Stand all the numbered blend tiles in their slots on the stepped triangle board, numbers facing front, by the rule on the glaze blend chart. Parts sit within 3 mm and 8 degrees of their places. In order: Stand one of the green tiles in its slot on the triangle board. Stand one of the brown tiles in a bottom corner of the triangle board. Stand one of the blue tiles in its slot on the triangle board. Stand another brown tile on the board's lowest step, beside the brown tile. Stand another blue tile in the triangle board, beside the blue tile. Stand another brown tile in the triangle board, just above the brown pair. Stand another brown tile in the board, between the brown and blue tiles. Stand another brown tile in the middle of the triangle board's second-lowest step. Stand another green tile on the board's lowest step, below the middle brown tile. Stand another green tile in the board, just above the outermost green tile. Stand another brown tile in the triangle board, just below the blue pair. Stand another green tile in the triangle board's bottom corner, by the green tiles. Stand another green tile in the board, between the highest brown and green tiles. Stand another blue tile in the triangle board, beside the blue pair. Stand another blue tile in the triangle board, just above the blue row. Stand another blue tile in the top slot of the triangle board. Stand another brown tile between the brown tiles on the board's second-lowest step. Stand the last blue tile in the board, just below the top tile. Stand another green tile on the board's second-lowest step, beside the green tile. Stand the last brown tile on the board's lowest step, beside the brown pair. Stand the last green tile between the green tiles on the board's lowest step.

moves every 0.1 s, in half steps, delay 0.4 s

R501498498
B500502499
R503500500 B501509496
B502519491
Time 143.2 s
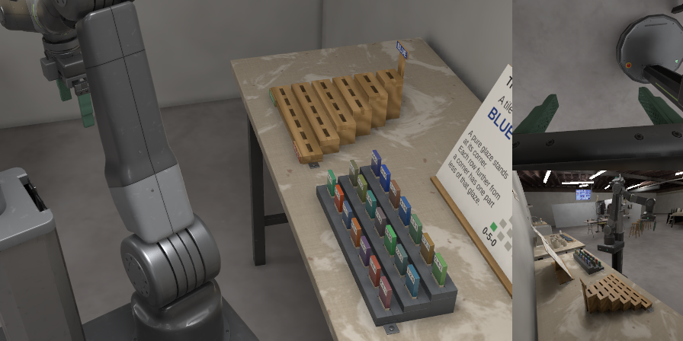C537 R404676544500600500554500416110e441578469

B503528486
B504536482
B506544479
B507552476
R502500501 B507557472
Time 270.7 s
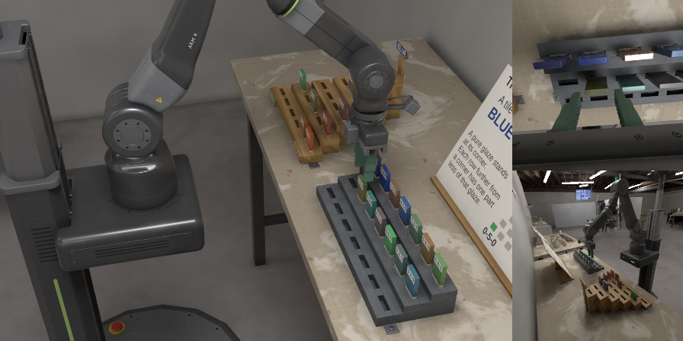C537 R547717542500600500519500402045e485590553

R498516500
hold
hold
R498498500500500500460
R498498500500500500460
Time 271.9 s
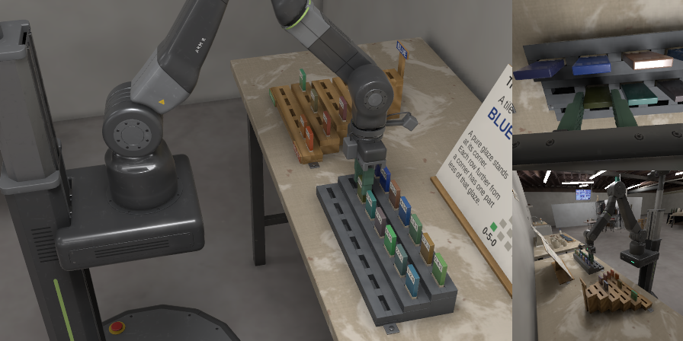C537 R547726542500600500519500402035e492594553

R497440506
R492428519
R483438548
R473458576
R467478597
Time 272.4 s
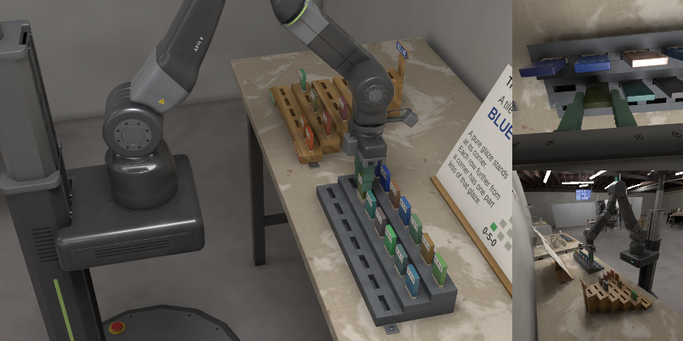C537 R547723543500600500519500402035e489592553

R464490603
R463498605
R463500605
R463498605
R464498603
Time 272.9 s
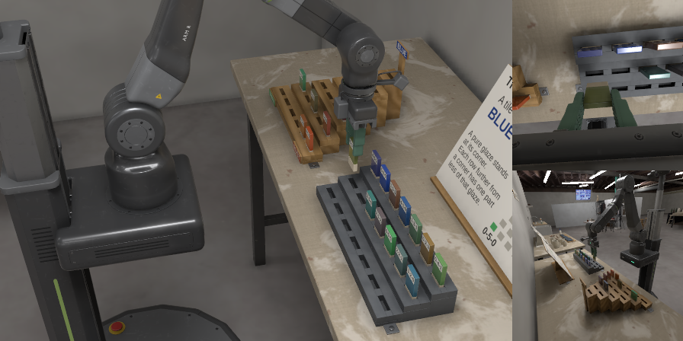C537 R542710558500600499519500402035e476586559

R464500603
R463500605
R465498605
R465498605
R464500603
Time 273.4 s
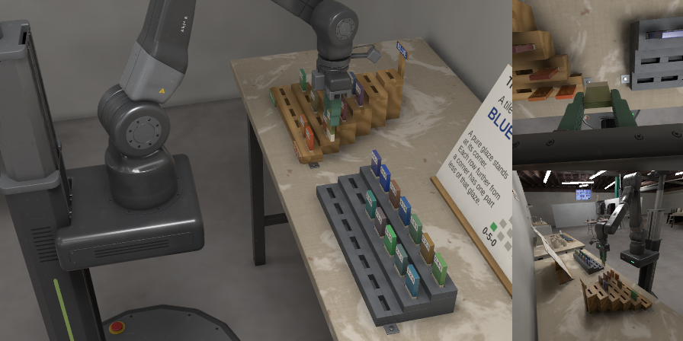C537 R533709586500600499519499402035e470585569

R464500603
R464504603
R467512599
R472534584
R479552565
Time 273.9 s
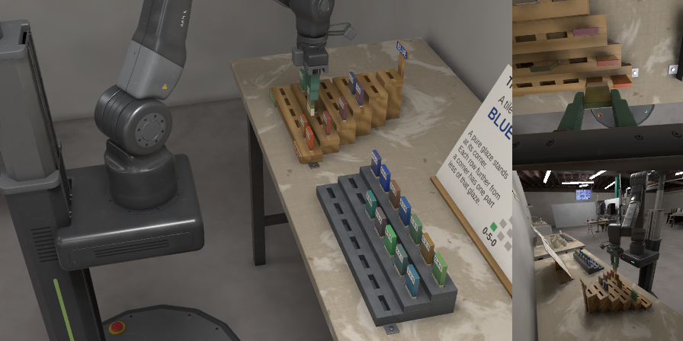C537 R523709614500600499519499402035e465586581

R487552536
R495540513
R498520498
hold
hold
